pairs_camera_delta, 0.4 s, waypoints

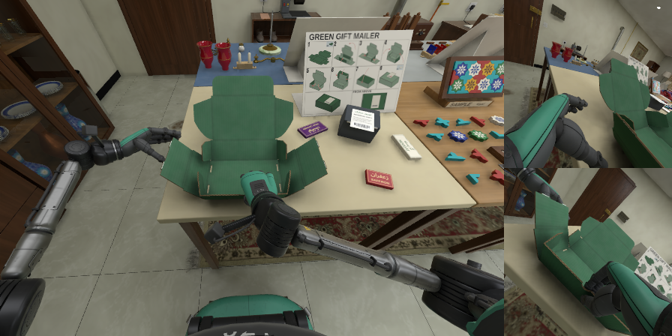R -5 74 506, -3 37 93, -24 -91 35, 0, tips 15 40 124, 20 53 126, 3 50 124, -13 47 121, -27 50 109. L -255 -66 598, 88 31 36, -6 83 -55, 96, tips 16 13 123, 21 -106 124, 4 -107 126, -13 -107 122, -28 -104 102. Base. Head -3 43. Camera 1282, 1 -63 -77

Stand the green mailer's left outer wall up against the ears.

R: position x=+0 y=+1 z=+1 rotation rx=-2.5 ry=+0.0 rz=+0.0 thumb thumb_x=-1 thumb_y=+31 thumb_z=-16 index index_x=-1 index_y=-23 index_z=-11 middle middle_x=+1 middle_y=-5 middle_z=-3 ring ring_x=+0 ring_y=-2 ring_z=-1 little little_x=+0 little_y=+1 little_z=+0 | L: position x=+52 y=-2 z=+14 rotation rx=-2.7 ry=+4.1 rz=+1.7 thumb thumb_x=+0 thumb_y=+0 thumb_z=+0 index index_x=+0 index_y=+0 index_z=+0 middle middle_x=+0 middle_y=+0 middle_z=+0 ring ring_x=+0 ring_y=+0 ring_z=+0 little little_x=+0 little_y=+0 little_z=+0 | base forward=+0 left=+0 turn_left=+0.0 | head pan=+0.1 tilt=+0.1
